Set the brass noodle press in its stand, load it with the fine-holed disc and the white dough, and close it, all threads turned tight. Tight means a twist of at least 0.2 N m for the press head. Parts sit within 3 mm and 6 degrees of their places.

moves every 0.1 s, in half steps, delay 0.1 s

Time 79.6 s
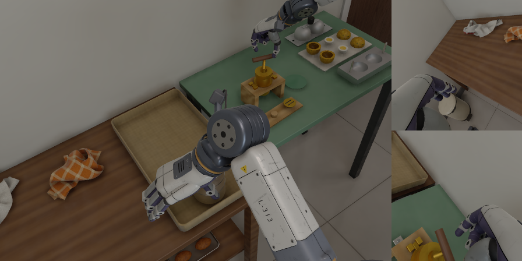C548 R535685498501600499417501555034t515513624i515580625m506544574r490540566l479539560e625596467 L477648340500600500600500508096t515512623i521394624m504394625r487393622l472396602e540635277

R501500501500438500500
R501502501500432500500
R499502499500426500500
R497502497500420500500
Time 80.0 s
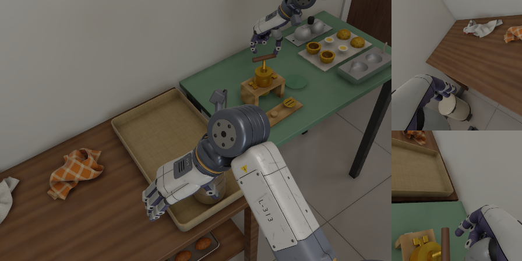C548 R535685498500600499401500514034t515513624i515580625m506544574r490540566l479539560e633611472 L477648340500600500600500508096t515512623i521394624m504394625r487393622l472396602e540635277

R499500499500410500500
R499504501500400500500
R499512501501400501500
R500522500503408500500
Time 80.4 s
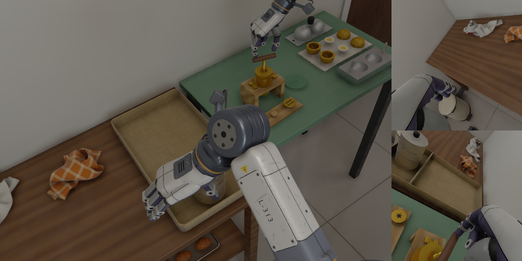C548 R535686498500600499412500452034t515513624i515580625m506544574r490540566l479539560e629627477 L477648340500600500600500508096t515512623i521394624m504394625r487393622l472396602e540635277

R500526500501438499500
R500526500
R503518500501530499500
R503508500500580500500
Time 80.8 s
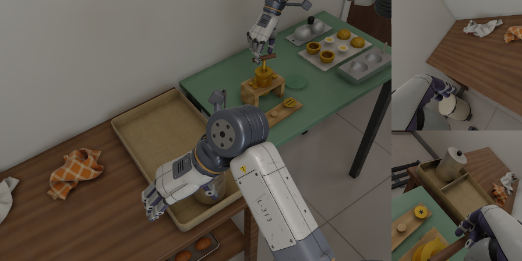C548 R535691498501600500433500426034t515513624i515580625m506544574r490540566l479539560e617633479 L477648340500600500600500508096t515512623i521394624m504394625r487393622l472396602e540635277

R504500499500604500500
R503498500500606500500
R500498500501596501500e539424478
R499498501500580503500
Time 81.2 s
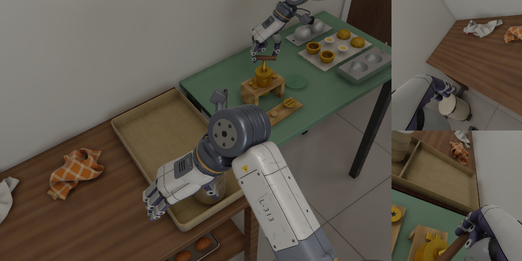C548 R535692498502600499401502484035t514513624i515581625m506544574r490540566l479539560e630624477 L477647340500600500600500508096t515512623i521394624m504394625r487393622l472396602e540635277

R500498500501568501500
R500498500501562501500e466404471
R500498500501558501500
R499498499500550503500
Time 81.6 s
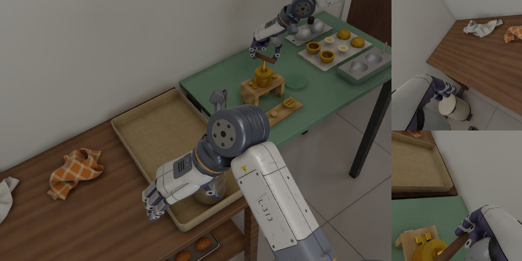C548 R535691498501600500405501531034t515513624i515581625m506544574r490540566l479539560e629607472 L477648340500600500600500508096t515512623i521394624m504394625r487393622l472396602e540635277

R499500499499546501500
R500502500499544501500
R501502499497544500500e446460470
R500502497499550499500
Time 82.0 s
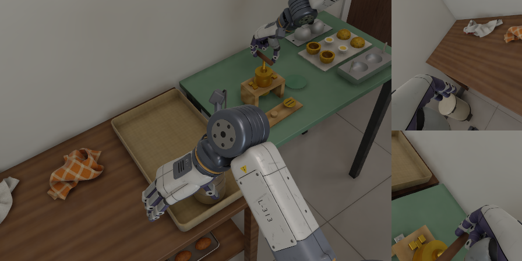C548 R535691498500600500419500559034t514513624i515580625m506544574r490540566l479539560e615590464 L477648340500600500600500508096t515512623i521394624m504394625r487393622l472396602e540635277

R500500500500574500500
R500500503501598501500e477522516
R500500503501614501500t502501500i500499500
R499500501500616500500t502501501e433528509
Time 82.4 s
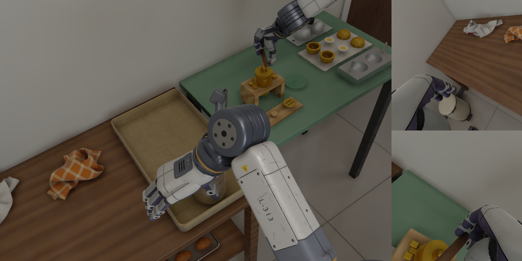C548 R535691498500600499461500592034t514513624i515580625m506544574r490540566l479539560e610591464 L477647340500600500600500508096t515512623i521394624m504394625r487393622l472396602e540635277

R499500501500618500500
R500500500500618500500e420536504
R500502500500618500500
R500502500499610499500t501501500
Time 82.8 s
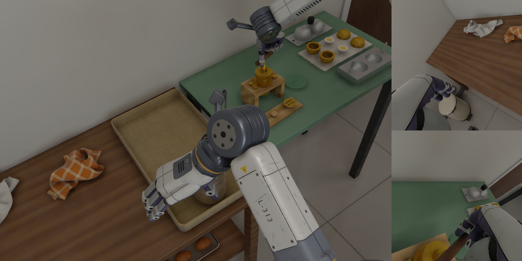C548 R535691498499600500541500591034t515513625i515580625m506544574r490540566l479539560e596597466 L477647340500600500600500508096t515512623i521394624m504394625r487393622l472396602e540635277

R500496500e469530504
R500486500500502500500t501501499e508502503
R503478500499444501500e549476504
R503474500499404501500e576460501
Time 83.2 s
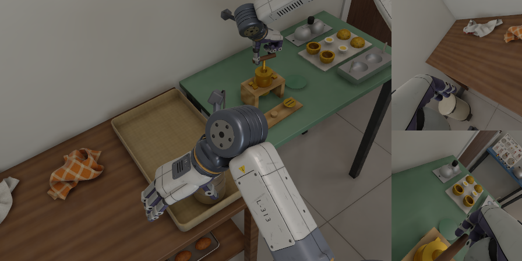C548 R535690498500600500565500576033t515514624i515580625m506544574r490540566l479539560e589602466 L477648341500600500600500508096t515512623i521394624m504394625r487393622l472396602e540635277

R501478499500386500500e589458498
R501484499500382500500e592462495
R500490500500384500500t500499500e590468492
R500496500500386500500e581478491
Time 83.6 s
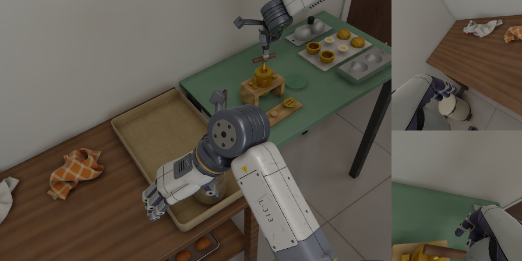C548 R535686498500600499494501600033t515514624i515580625m506544574r490540566l479539560e605595466 L477647340500600500600500508096t515512623i521394624m504394625r487393622l472396602e540635277

R501500499500400500500
R500500500501416501500
R500500500500426500500
R500500503500432500500
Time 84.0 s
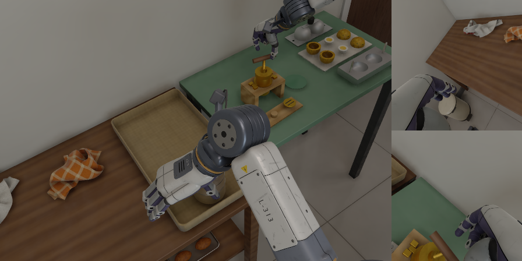C548 R535686498500600499433501574034t515513624i515580625m506544574r490540566l479539560e619592465 L477648340500600500600500508096t515512623i521394624m504394625r487393622l472396602e540635277

R501498504501436501500e552550525
R500500503501438501500
R500500500500438500500
R501502501501434499500
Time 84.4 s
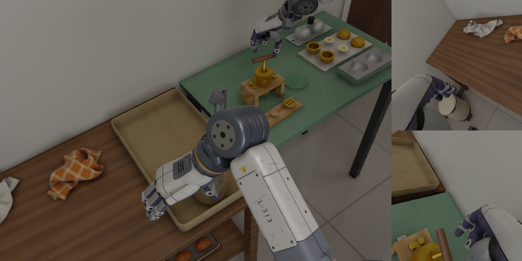C548 R535685498500600499408500538034t515513624i515580625m506544574r490540566l479539560e628600469 L477648340500600500600500508096t515512623i521394624m504394625r487393622l472396602e540635277

R499502499501428499500
R496502498500422500500i500501500
R497502500500412500500
R500502500500398500500
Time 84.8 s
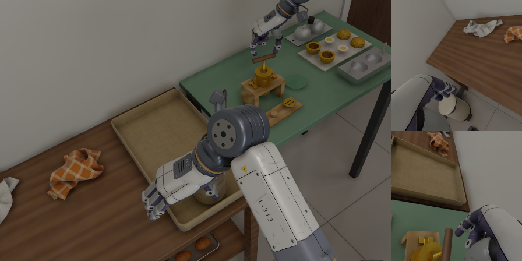C548 R535686498501600499401501489034t515513624i515580625m506544574r490540566l479539560e633618475 L477648340500600500600500508096t515512623i521394624m504394625r487393622l472396602e540635277

R500510500500396500500
R499520499500404500500
R500526500500434500500
R500526500
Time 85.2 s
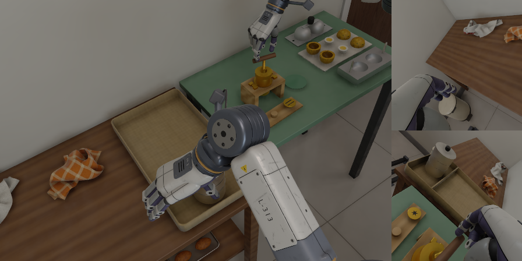C548 R535688498500600499429500429034t515513624i515581625m506544574r490540566l479539560e621631479 L477648340500600500600500508096t515512623i521394624m504394625r487393622l472396602e540635277

R503520500501492499500
hold
hold
hold
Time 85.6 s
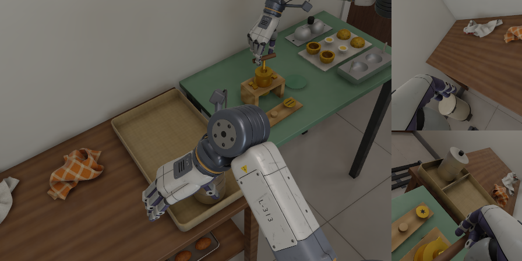C548 R535692498500600500435500424034t515513624i515581625m506544574r490540566l479539560e617633479 L477647340500600500600500508096t515512623i521394624m504394625r487393622l472396602e540635277

hold
hold
R501500501500540500500
R501500501500580500500
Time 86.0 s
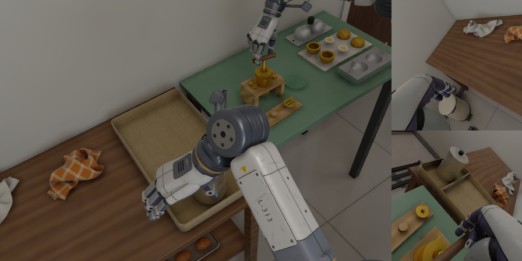C548 R535692498501600500433500425034t515513624i515581625m506544574r490540566l479539560e617633479 L477648340500600500600500508096t515512623i521394624m504394625r487393622l472396602e540635277

R503498500500604500500
R501498499501604501500i500499500e569446481
R500498500501594501500
R500500500500580503500t500500501
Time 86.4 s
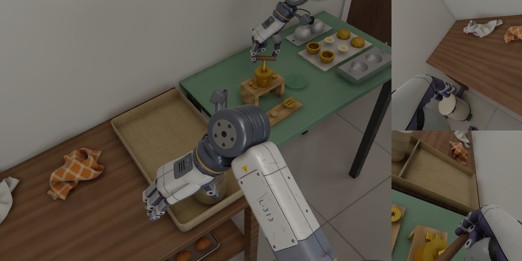C548 R535692498501600500401501484035t515513624i515582625m506544574r490540566l479539560e630624477 L477648340500600500600500508096t515512623i521394624m504394625r487393622l472396602e540635277

R500500500500572503500i499498500
R500498500501564501500
R500498500500558500500t500501500i499498500
R499500499499554501500
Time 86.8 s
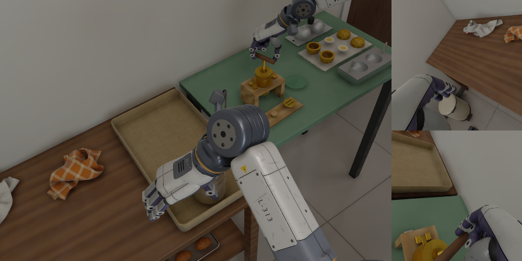C548 R535692498501600500405501531035t515513625i515581625m506544574r490540566l479539560e630610472 L477648340500600500600500508096t515512623i521394624m504394625r487393622l472396602e540635277

R499500499499556501500i500498500e457444479
R500500497499558501500i500498500
R500500500500564500500
R500500503501568501500
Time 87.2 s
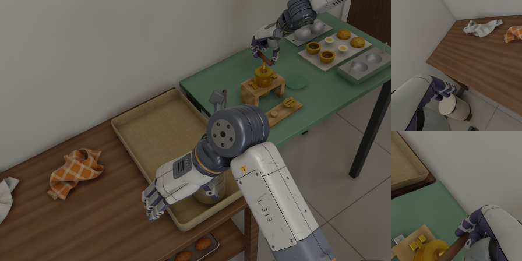C548 R535692498500600499424501565033t514514625i515580626m506544574r490540566l479539560e622598468 L477648340500600500600500508096t515512623i521394624m504394625r487393622l472396602e540635277

R499500501500582500500t501500500
R499500501500596500500
R499500501500602500500t502500499
R499500501500604500500
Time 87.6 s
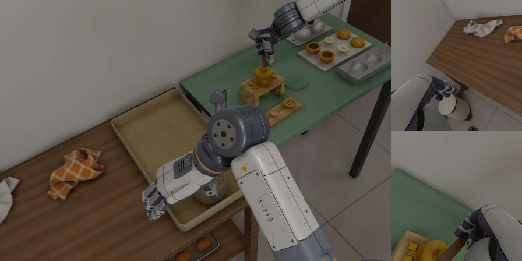C548 R535692498500600499473500596034t514513625i515579626m506544574r490540566l479539560e617603471 L477648340500600500600500508096t515512623i521394624m504394625r487393622l472396602e540635277

R500500500500606500500e439582525
R500500500500602500500i500501500
R500502500500584500500e452588516
R503502500499562499500e464548505
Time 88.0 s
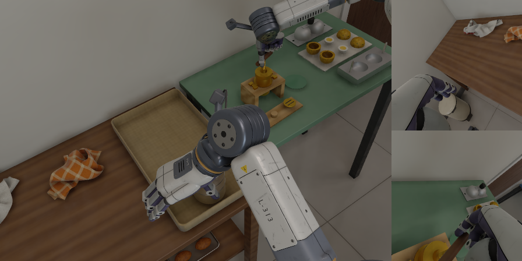C548 R535692498499600500541500591035t512512624i516580626m506544574r490540566l479539560e606618476 L477648340500600500600500508096t515512623i521394624m504394625r487393622l472396602e540635277

R503502500499540499500t507501501
R501502499499526499500t508502501e476494495
R501502499499516501500t509502501i498501499
Rt509503501i497501499
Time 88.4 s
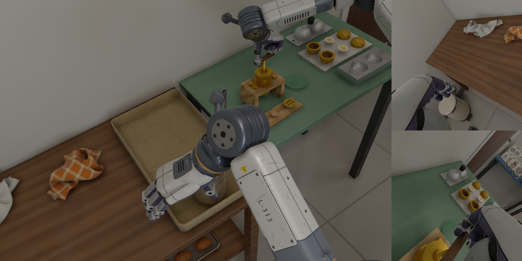C548 R535692498500600500562500578035t511512624i517580626m506544574r490540566l479539560e600624476 L477648340500600500600500508096t515512623i521394624m504394625r487393622l472396602e540635277

Rt511503501
hold
Rt512503501i496500500
R503498500501496499500t513503500e501490499
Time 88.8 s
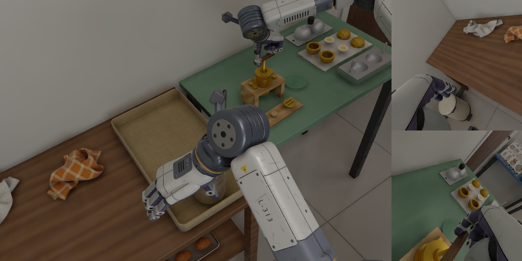C548 R535692498499600500563501578035t511513624i517581625m506544574r490540566l479539560e599624476 L477648340500600500600500508096t515512623i521394624m504394625r487393622l472396602e540635277

R503490500501486499500t514503500i495500500e507474496
R503478500500476500500t515488500i494514499e516460494
R501460501500470500500t515474498i495528496e525452491
R503444497500466500500t513471496i497530494
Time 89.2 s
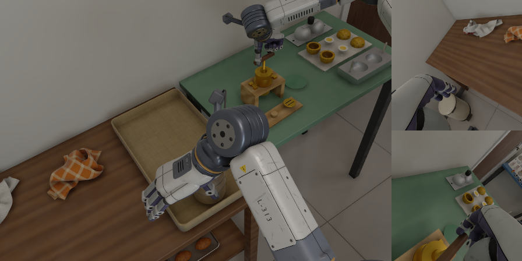C548 R535689498499600500552500585045t520507625i512589625m506544574r490540566l479539560e601620476 L477648341500600500600500508096t515512623i521394624m504394625r487393622l472396602e540635277

R508438490500462500500t499482497i503513498
R517440480500462500500t490496499i504500501
R526446466500462500500t489503501i504495503
R533454459500464500500t493504501
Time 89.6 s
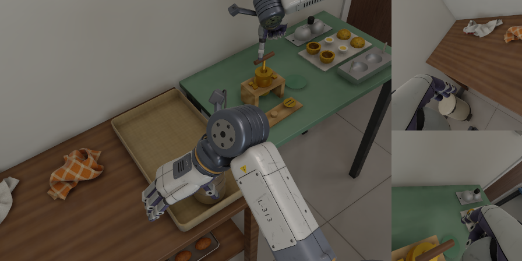C548 R537677495499600500528500596076t520485622i514608623m506544574r490540566l479539560e609608473 L477648340500600500600500508096t515512623i521394624m504394625r487393622l472396602e540635277

R533462459500468500500t497502501
R524474470499478499500i500499500
R511488485
hold
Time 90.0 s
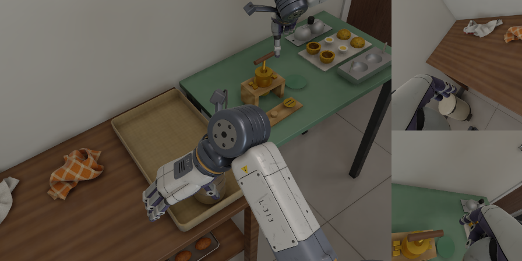C548 R543670488500600500509500600072t516488623i515605624m506544574r490540566l479539560e620599469 L477647340500600500600500508096t515512623i521394624m504394625r487393622l472396602e540635277

R499502501500500500500
hold
hold
hold
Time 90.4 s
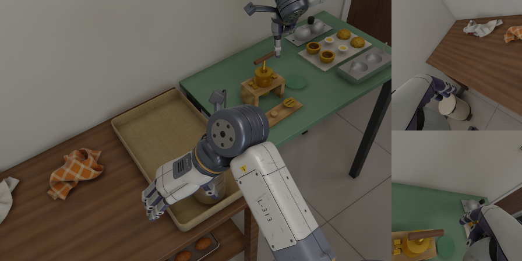C548 R543671488500600500508500600072t515488623i515605623m506544574r490540566l479539560e621599469 L477648340500600500600500508096t515512623i521394624m504394625r487393622l472396602e540635277

hold
hold
hold
hold
R500500500
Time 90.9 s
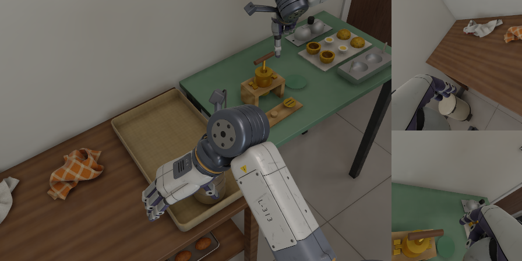C548 R543671488500600500508500600072t515488623i515605623m506544574r490540566l479539560e621599469 L477648340500600500600500508096t515512623i521394624m504394625r487393622l472396602e540635277

hold
hold
hold
hold
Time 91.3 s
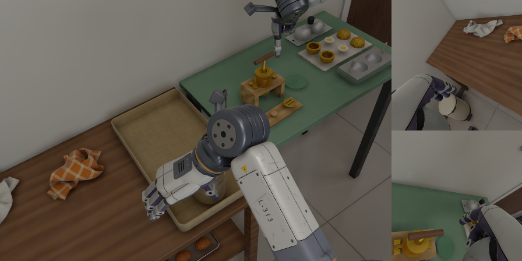C548 R543671488500600500508500600072t515488623i515605623m506544574r490540566l479539560e621599469 L477648340500600500600500508096t515512623i521394624m504394625r487393622l472396602e540635277

hold
hold
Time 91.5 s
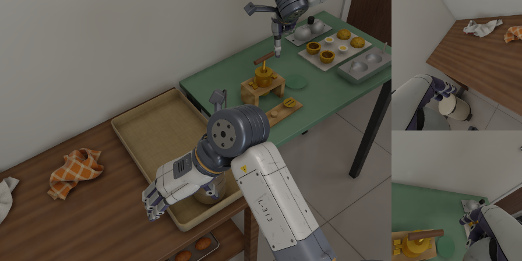C548 R543671488500600500509500600072t515488623i515605623m506544574r490540566l479539560e621599469 L477648340500600500600500508096t515512623i521394624m504394625r487393622l472396602e540635277

hold
hold
hold
hold
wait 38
done
